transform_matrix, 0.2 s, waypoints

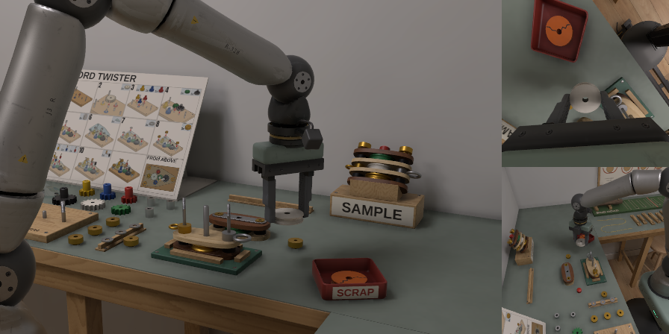R 432 -262 95, 0 0 -100, -79 61 0, 54. Camera -512 -651 435, 87 42 -25, 44 -90 1
matrix: -0.614 -0.789 0.005 0.432 -0.789 0.614 0.003 -0.262 -0.005 -0.002 -1.000 0.095; gripper: 0.054

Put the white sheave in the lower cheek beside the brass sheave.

matrix: -0.390 -0.921 0.003 0.425 -0.921 0.390 0.005 -0.230 -0.005 -0.001 -1.000 0.133; gripper: 0.044
